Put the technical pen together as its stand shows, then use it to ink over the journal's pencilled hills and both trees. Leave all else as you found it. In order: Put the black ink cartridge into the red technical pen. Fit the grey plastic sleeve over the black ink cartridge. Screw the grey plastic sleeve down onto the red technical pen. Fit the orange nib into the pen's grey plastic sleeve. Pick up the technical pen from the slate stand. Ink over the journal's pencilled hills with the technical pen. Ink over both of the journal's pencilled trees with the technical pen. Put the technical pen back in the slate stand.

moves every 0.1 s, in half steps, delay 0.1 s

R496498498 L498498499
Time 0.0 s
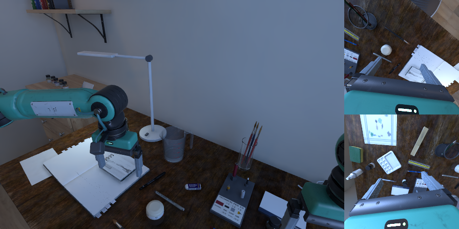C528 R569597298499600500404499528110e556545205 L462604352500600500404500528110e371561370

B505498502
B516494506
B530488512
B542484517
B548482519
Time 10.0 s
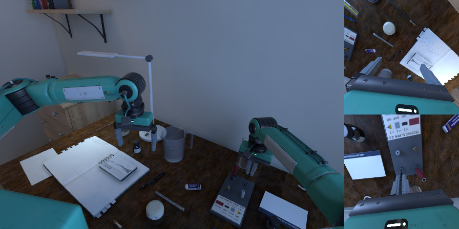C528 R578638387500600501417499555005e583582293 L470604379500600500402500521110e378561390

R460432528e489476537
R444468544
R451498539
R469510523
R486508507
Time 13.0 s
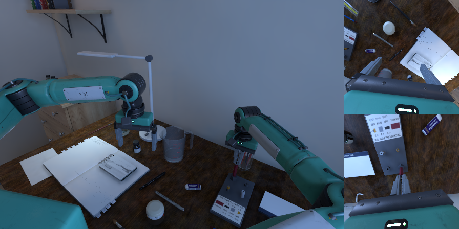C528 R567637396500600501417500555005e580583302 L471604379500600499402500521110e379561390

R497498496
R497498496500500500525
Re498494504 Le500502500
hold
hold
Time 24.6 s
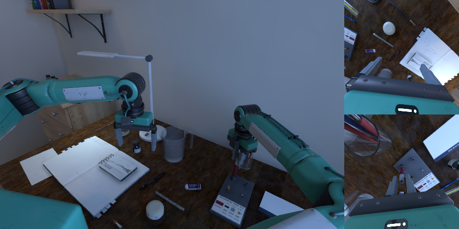C528 R567635395500600501540501408023e580582302 L470604379500600500402500521110e378561391

hold
hold
hold
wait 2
R498498499500544500500
R498498499500586500500e497498507
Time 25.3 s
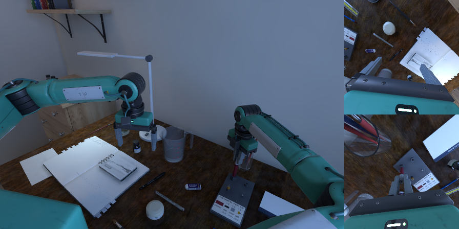C528 R567635395500600501537500407013e580582302 L470604379500600500402500521110e378561391

R498498499502604501500
R496498498502606501500
R496498498502608501500
R497498501502606501500e497498505
R497498501502606501500
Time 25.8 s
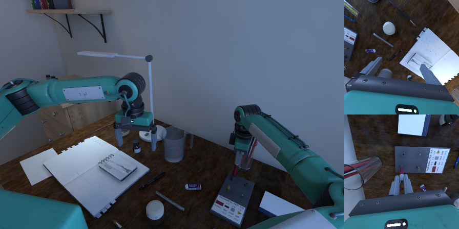C528 R567635395501600500454501411013e580582302 L470604379500600500402500521110e378561391

R498498499502606501500
R498498499502606501500e499500502 Le503504499
R498498499502606501500
R498498499502606501500
R498498499502608501500
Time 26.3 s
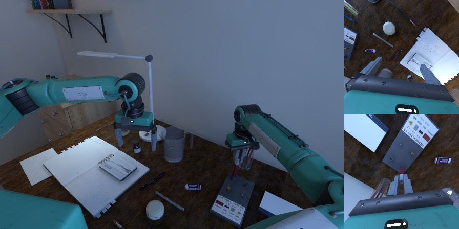C528 R567635395500600500400500497013e580582302 L470604379500600500402500521110e378561390

R498498499502608501500e498498504 Le500502500
R498498499502606501500
R498498499502606501500
R498498499502606501500
R497498501503606499500e498498504
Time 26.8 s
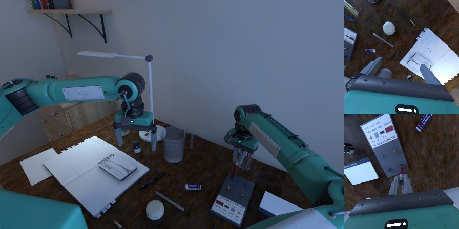C528 R567635395500600500442500581013e580582302 L470604379500600500402500521110e378561390

R496498500503606499500
R496498498502606501500
R498498499502606501500e499500502 Le503504499
R498498499502606501500
R498498499502606501500
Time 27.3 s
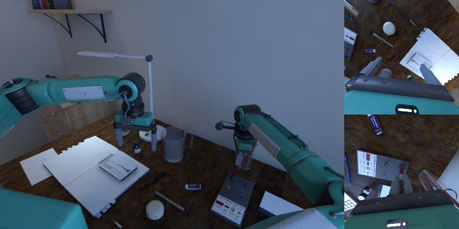C528 R567635395500600500535500594013e580581302 L470604379500600500402500521110e378561390

R498498499502606501500
R498498499502600501510e499498502 Le500502500
R497498501503564499500
hold
hold
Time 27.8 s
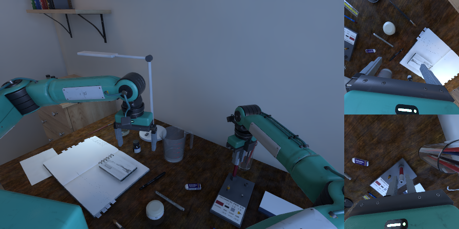C528 R567636396500600500590499543023e580581302 L470604379500600500402500521110e378561390

R497498496500492500500
R497498496500456500500
R499498497500418500500
R498496499498398499500
R498496499499394497500e497496507
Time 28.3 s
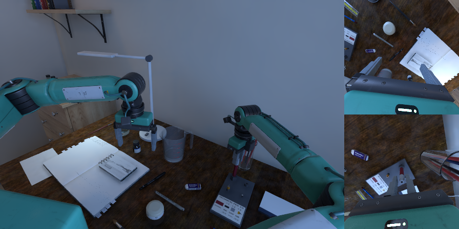C528 R567636395500600500566500575023e580582302 L470604379500600500402500521110e378561390

R496498498501394498500
R498496499500394500500
R499498497498394499500
R498498499498394499500e497498505
R496498498500394500500 Le502506501
